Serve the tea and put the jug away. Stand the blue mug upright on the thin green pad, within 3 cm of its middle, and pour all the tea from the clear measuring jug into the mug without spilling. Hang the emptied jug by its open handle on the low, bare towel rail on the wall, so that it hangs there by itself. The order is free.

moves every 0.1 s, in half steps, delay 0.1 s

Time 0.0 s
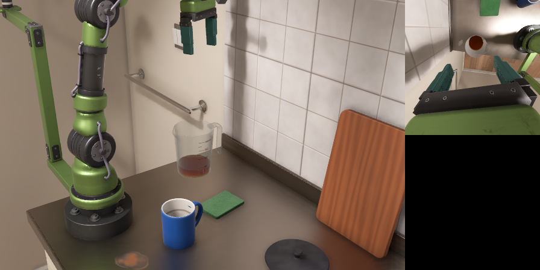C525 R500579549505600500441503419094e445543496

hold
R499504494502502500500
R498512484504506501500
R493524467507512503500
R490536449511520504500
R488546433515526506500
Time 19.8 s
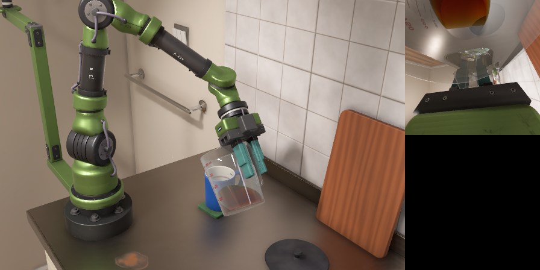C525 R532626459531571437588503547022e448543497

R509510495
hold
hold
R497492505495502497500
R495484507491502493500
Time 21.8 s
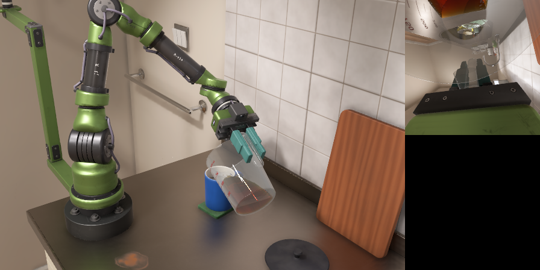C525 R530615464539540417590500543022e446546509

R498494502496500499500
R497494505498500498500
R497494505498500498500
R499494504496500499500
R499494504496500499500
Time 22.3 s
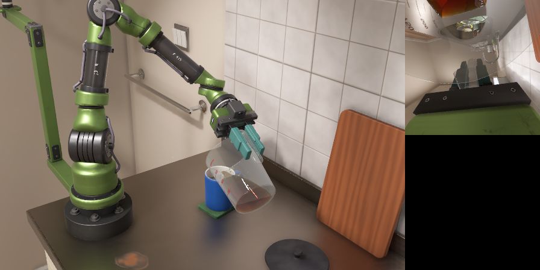C525 R530614465540536416590500543022e445546510

R499494504498500498500
R499496504498500498500
R499496504496500499500
R497494505496500499500
R497494505498500498500
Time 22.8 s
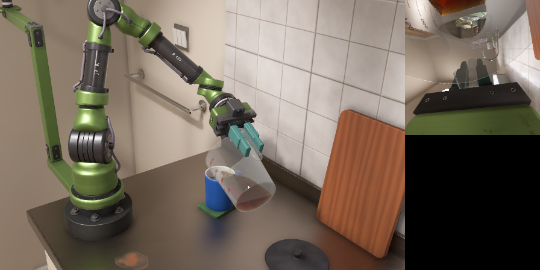C525 R530613466541532415590500543022e445547512

R499494504498500498500
R499494504496500499500
R499494506495500497500
R497494507495500497500
R497494505496500499500
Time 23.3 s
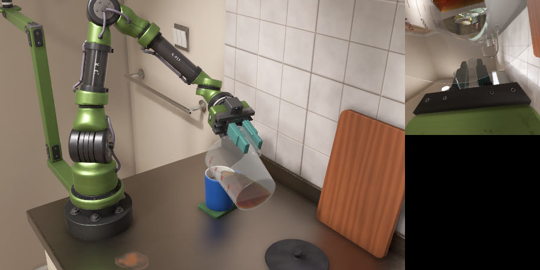C525 R529611467541528413590500543022e444547513

R497492505496500499500
R497492507496500499500
R497494507495500497500
R497492507495500497500
R497492507493500497500
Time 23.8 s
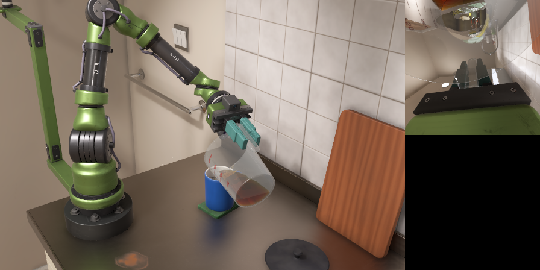C525 R528610469542524412590500543022e443548515

R497492507493500497500
R497494507493500497500
R497494509
R495492509493500497500
R495490509493500497500e501502506
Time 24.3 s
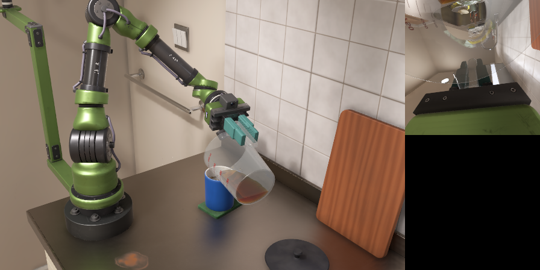C525 R527608471542518411590500543022e442549518

R495490509493500497500e504500501
R496492511493500497500e504502501
R496492511491500495500e503502506
R494490511491500495500e503504508
R492490511489500496500e501504508
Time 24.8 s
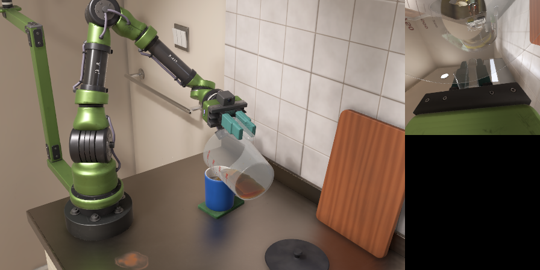C525 R526606474543510410590500543022e442549519

R492490515489500496500e502504510
R494490515489500494500e502506512
R493490517489500494500e500508514
R491488518489500494500e499508516
R491488520487500494500e499510518
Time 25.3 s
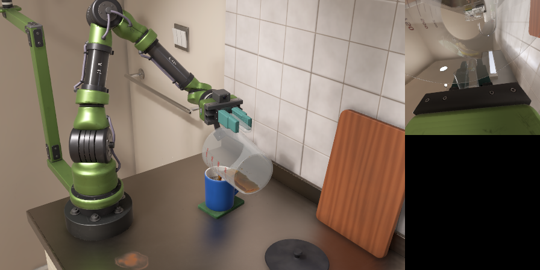C525 R524603478543498410590500543022e443551522

R491490520487500494500
R491492520487500494500
R491492520487500494500
R491492518489502494500e500510516
R492494513491502495500e505504507
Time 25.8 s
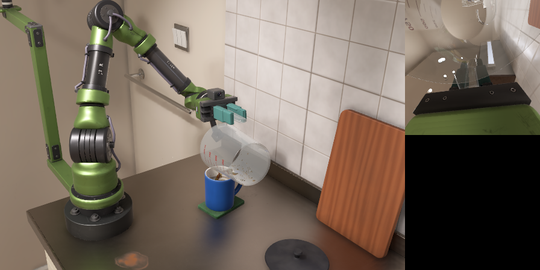C525 R521600483543485411590500543022e442554529

R495496509491500497500e505504505
R497496509493500497500
R497496507496500499500
R497498505498500498500
R498498502498500498500
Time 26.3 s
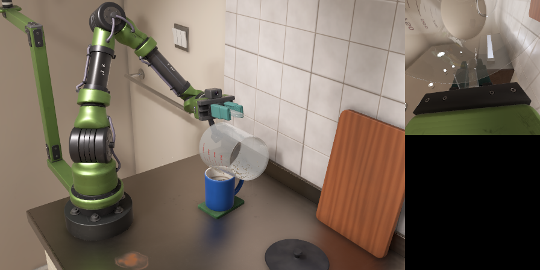C525 R520599486542478412590500543022e442556531

hold
hold
hold
R505504493505500503500
R509508482511500504500
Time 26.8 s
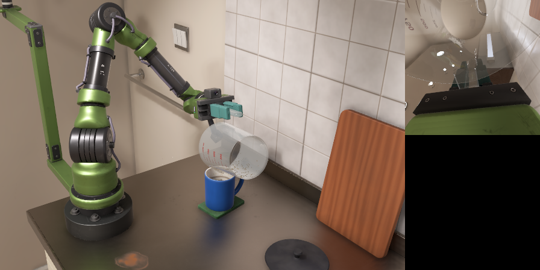C525 R520599487541476412590500543022e442556531

R513512470520500509500
R520518458526500514500
R523524452531500515500
R521524454533500515500
R516512471529498516500
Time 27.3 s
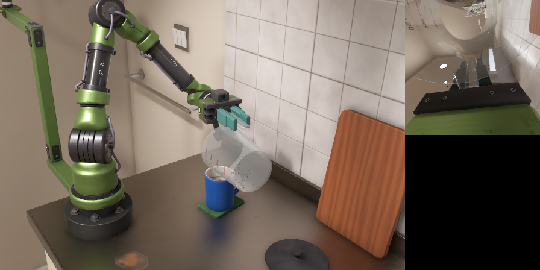C525 R524603477543499410591500543022e445549519

R507496493523496517500
R494484529515490520500
R481476562512486522500
R472476583510484527500
R468480594509484529500
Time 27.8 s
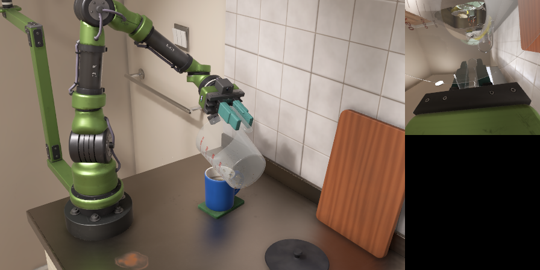C525 R524602480546526415587507549022e442543498

R464486597509482529500
R463492599511478529500
R463498603511478529500
R465502603510476527500
R465508603510474527500
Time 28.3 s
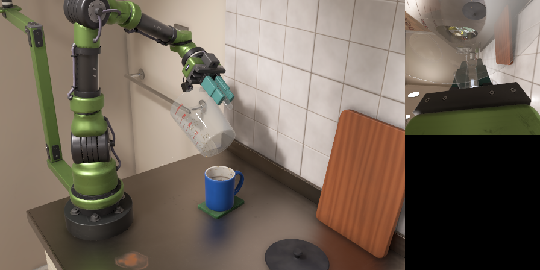C525 R515599507550548428571524566022e440542493

R464510605510474527500e498504529
R464514605510474525500
R463520603510472525500
R461524603510470523500
R463526601510470523500
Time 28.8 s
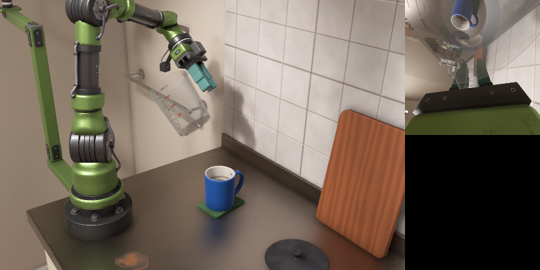C525 R505602536552567447545531584022e439543500

R465528601510470523500e506508536
R465528601511468521500
R463528601511468519500
R461528603511468517500
R463530601511466517500
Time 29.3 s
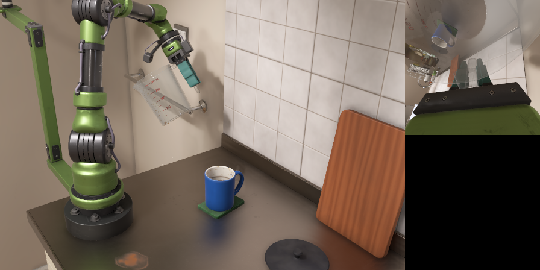C525 R494610567550582472509527596022e439546513

R465530601513466516500
R463528601512466514500
R463528601512466512500
R463530601512464510500
R465530601513464508500
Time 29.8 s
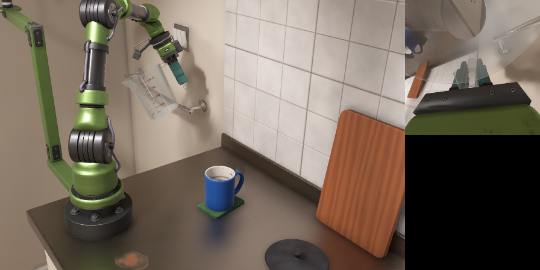C525 R485617592545589494478517596022e440550521

R463530601513466508500
R465532599513466508500
R473534587513470506500
R485534573509476507500
R496530549505486505500
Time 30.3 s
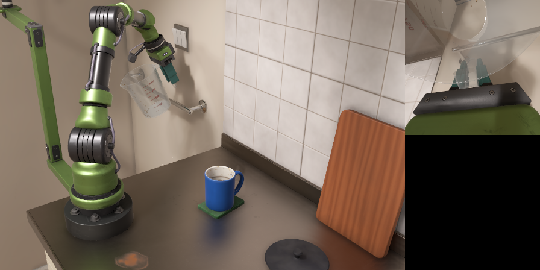C525 R476625619537591518448504585022e442557533

R504522526502494502500
R506512511502498500500
hold
hold
R502500498
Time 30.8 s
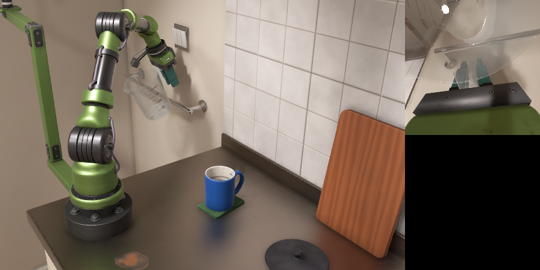C525 R476630626534591524442500581022e444561538

hold
hold
hold
hold
hold
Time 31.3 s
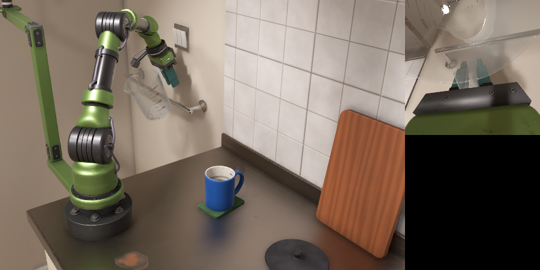C525 R476630626534591524442500581022e444561537

hold
R502506502
R505514505
R509526509
R514538510
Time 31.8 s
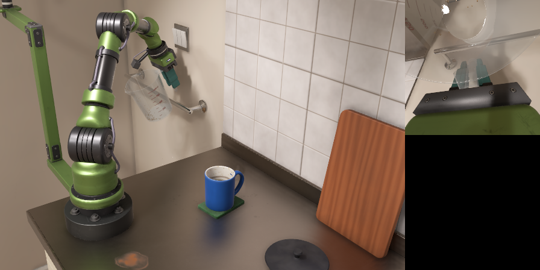C525 R476632627534591524442500582022e444562538

R516548512
R518552511
R518550511500500502500
R516548512
R516548512
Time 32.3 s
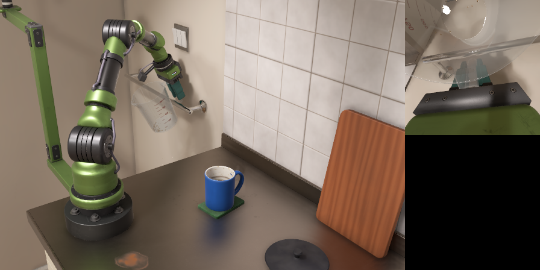C525 R481644630533591524442500582022e447568544

R516544512
R514538510
R511534508
R509526505
R507518503
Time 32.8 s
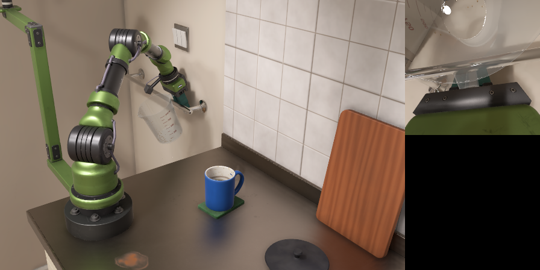C525 R485657633533591524442500581022e450576549

R505510503
R502506502
hold
hold
R498500500
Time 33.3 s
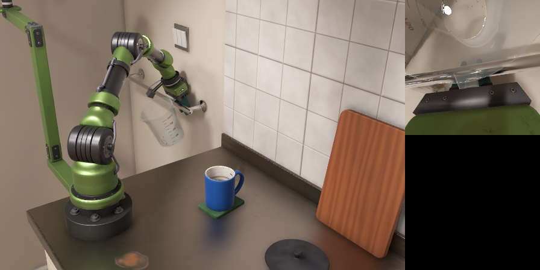C525 R486659634533591524442500581022e451577550

hold
hold
hold
R500500500500500500530
hold
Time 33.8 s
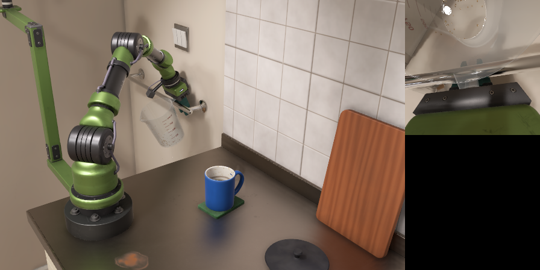C525 R486660634533591524442500581022e451577550

hold
hold
hold
hold
hold
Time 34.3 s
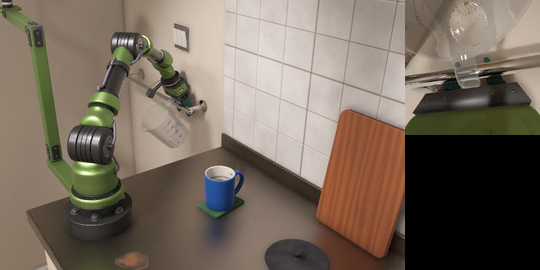C525 R486660634533591524442500581052e450577550

R497492496
R493478493
R484456488
R475436484498500500512
R466426475497500505500
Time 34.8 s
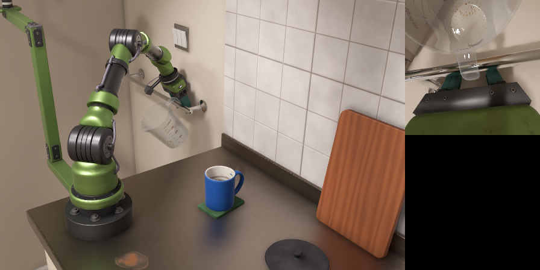C525 R484654632533591524442500581052e449573548

R454424467493500509533
R443432460488500514500
R436444455485500521540
R445458462487500518527
R463472473490500514500
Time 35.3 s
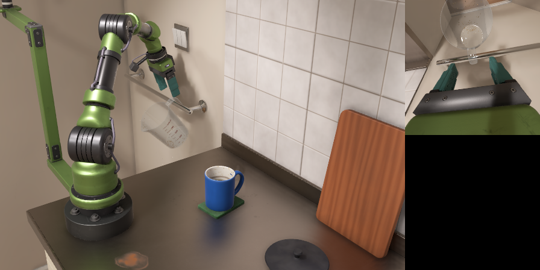C525 R471635623523596517442500581082e446562538

R477486485
hold
R500502498498500500500
R502502500
hold
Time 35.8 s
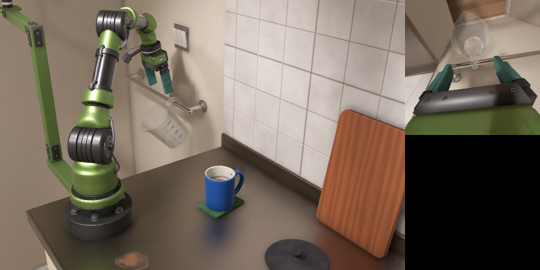C525 R465631619517598512442500581094e445560536

hold
hold
hold
hold
hold
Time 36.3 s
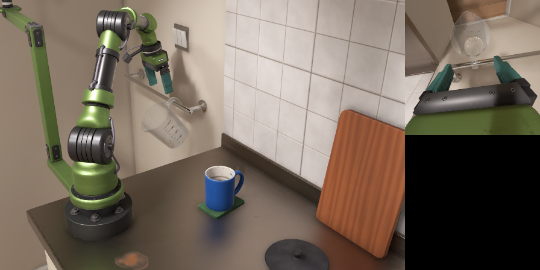C525 R465632619517598512442500581094e445560536

hold
hold
hold
hold
hold
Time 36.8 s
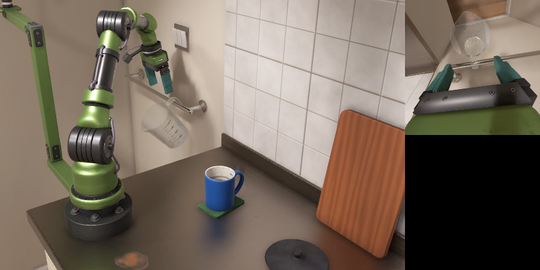C525 R465632619517598512442500581094e445560536

hold
hold
hold
hold
hold
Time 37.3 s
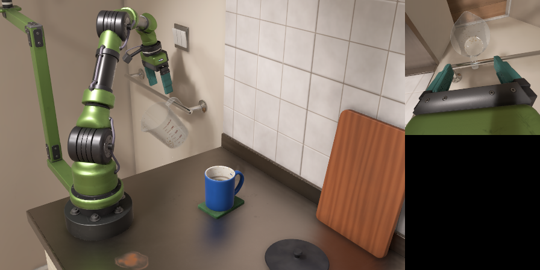C525 R465632619517598512442500581094e445560536

hold
hold
hold
hold
hold
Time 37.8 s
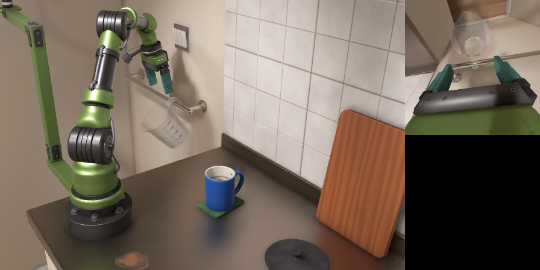C525 R465632619517598512442500581094e445560536

done
